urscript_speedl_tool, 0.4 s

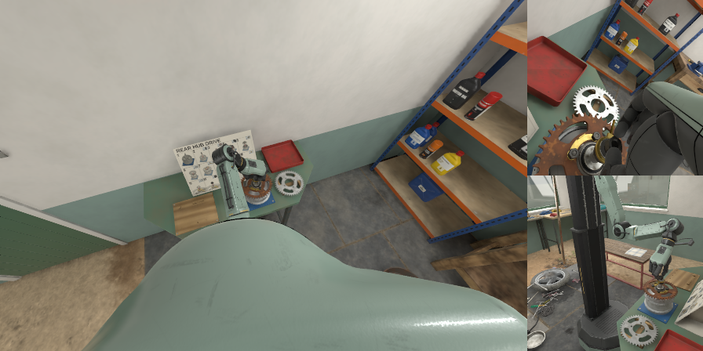R -38 790 490, 0 100 0, 98 0 22, 7, tips 22 37 129, 24 75 131, 7 52 90, -13 49 80. Base. Head -14 58. Camera 993, 0 84 53, 100 0 0

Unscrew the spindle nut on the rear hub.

speedl(in_tool([0.001, 0.000, 0.001, 0.00, 0.00, -0.55]), a=5)
rq_move(246)
set_thumb([0.003, -0.002, -0.004])
set_index([0.003, -0.006, -0.004])
set_middle([0.003, 0.000, -0.008])
set_ring([0.000, 0.000, -0.010])
set_base([0.000, 0.000, 0.000])
set_head([0.00, 0.00])
